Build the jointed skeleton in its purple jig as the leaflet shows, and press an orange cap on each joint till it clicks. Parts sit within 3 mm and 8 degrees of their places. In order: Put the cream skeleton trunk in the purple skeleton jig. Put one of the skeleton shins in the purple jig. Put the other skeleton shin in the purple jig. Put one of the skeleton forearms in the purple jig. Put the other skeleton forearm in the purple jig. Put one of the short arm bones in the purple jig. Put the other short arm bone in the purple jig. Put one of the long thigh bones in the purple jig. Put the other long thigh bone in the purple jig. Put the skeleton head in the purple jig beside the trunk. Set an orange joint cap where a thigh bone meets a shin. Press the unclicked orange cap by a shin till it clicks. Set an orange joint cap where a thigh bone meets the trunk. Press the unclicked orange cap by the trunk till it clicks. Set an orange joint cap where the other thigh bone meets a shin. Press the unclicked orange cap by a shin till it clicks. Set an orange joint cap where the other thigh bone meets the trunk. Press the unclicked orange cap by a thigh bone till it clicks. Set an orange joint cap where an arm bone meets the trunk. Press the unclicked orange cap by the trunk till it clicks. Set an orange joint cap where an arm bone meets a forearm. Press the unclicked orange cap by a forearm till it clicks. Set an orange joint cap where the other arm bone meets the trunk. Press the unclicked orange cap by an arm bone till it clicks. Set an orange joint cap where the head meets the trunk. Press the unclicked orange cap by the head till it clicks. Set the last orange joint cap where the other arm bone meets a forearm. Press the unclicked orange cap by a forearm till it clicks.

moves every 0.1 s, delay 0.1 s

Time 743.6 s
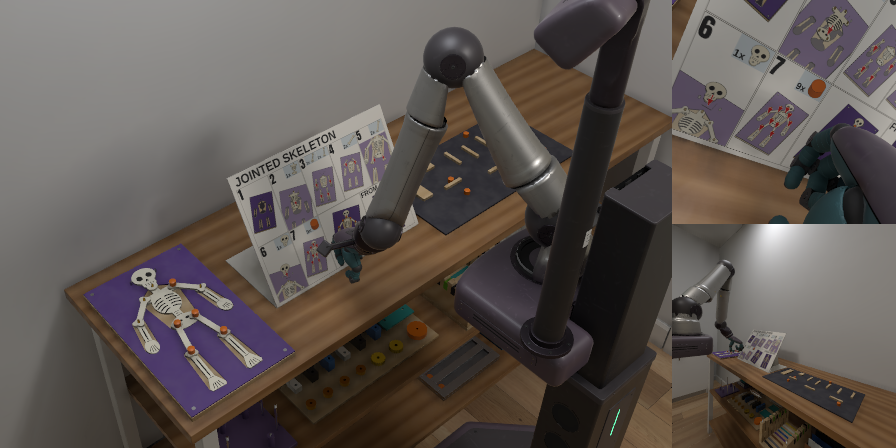C541 R508819573499600500462500592013t518527606i518567608m506544574r490540566l478539560e550685561

R559499546500514500500
R559499546500514500500
R559500546500513500500
R559500546500513500500
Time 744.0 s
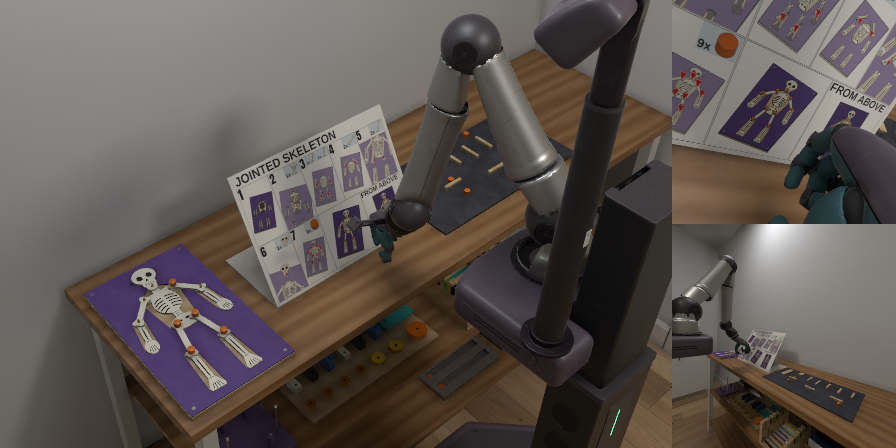C541 R527819588499600500476500597013t518527606i518567608m506544574r490540566l478539560e557682566

R559500545500513500500
R559499545500513500500
R559499545500513500500
R559499546500514499500
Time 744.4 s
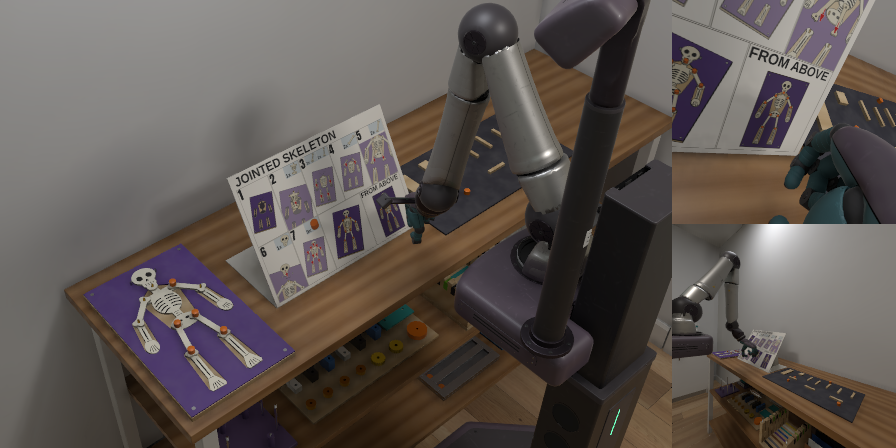C541 R545819603499600499490500600013t518527606i518567608m506544574r490540566l478539560e565681573

R559500546500514499500
R559499546500514500500
R560500546500513500500
R560500546500513500500
